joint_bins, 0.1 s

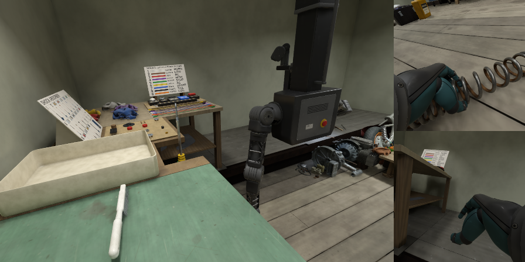R joints 38 72 -76 126 -31 -32 124, 492 -174 575, 43 50 -75, 87 0 50, 28, tips 15 17 124, 15 76 125, 7 44 74, -10 41 66. L joints -9 14 -50 32 52 -42 -121, -47 263 27, -14 35 -93, 66 73 18, 33, tips 15 -21 123, 23 -73 124, 4 -64 125, -14 -79 122. Torso joints 15. Base. Camera -744 911 1182, 88 -32 -35, -37 -93 -7

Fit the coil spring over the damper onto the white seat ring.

128 128 128 128 128 128 128 74 128 128 128 128 128 128 128 128 128 128 128 128 127 129 128 131 127 127 130 0 128 128 128 128 128 128 128 128 128 128 128 128 128 128 128 128
